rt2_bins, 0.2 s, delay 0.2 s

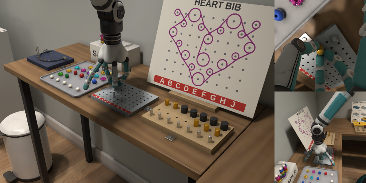R 659 139 836, 0 0 -100, -4 -100 0, 15, tips 0 -16 147, 102 -33 138, 9 12 147, -9 11 147, -101 -33 138. Base. Camera 53 -538 1280, 64 60 -47, 68 -73 -1

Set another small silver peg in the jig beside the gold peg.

0 123 108 138 128 128 128 224 128 128 128 131 127 125 128 128 128 128 128 128 124 127 125 128 128 128
